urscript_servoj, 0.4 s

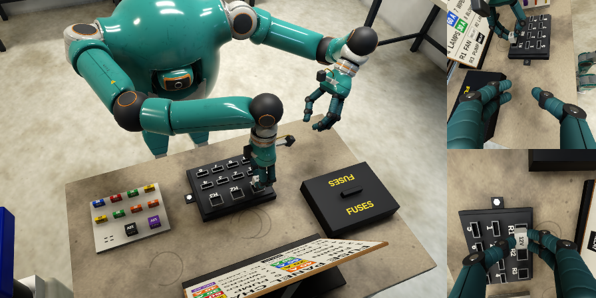R joints 116 15 -64 59 -98 98 -113, 547 107 91, 8 0 -100, 100 0 8, 15, tips 0 -16 144, 12 16 146, -12 16 146. L joints 43 68 17 111 -80 97 -140, 466 303 152, 28 -56 -78, -96 -10 -27, 32, tips 0 25 145, 12 -24 147, -12 -24 147. Torso joints 414. Base. Camera 948 -156 814, -57 23 -79, 35 94 1
servoj([2.0212, 0.2694, -1.1132, 1.0241, -1.7094, 1.7064, -1.9740]) # right
rq_move(224) # right
set_thumb([0.000, -0.016, 0.144]) # right
set_index([0.012, 0.016, 0.146]) # right
set_middle([-0.012, 0.016, 0.146]) # right
servoj([0.7535, 1.1911, 0.2994, 1.9414, -1.3897, 1.6959, -2.4449]) # left
rq_move(190) # left
set_thumb([0.000, 0.025, 0.145]) # left
set_index([0.012, -0.024, 0.147]) # left
set_middle([-0.012, -0.024, 0.147]) # left
set_torso([0.414])
set_base([0.000, 0.000, 0.0000])

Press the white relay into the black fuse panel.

servoj([1.9907, 0.2850, -1.1316, 1.0792, -1.7445, 1.6630, -1.9364]) # right
rq_move(254) # right
set_thumb([0.000, 0.017, 0.125]) # right
set_index([0.012, -0.013, 0.132]) # right
set_middle([-0.012, -0.013, 0.132]) # right
rq_move(189) # left
set_thumb([0.000, 0.025, 0.146]) # left
set_index([0.012, -0.024, 0.146]) # left
set_middle([-0.012, -0.024, 0.146]) # left
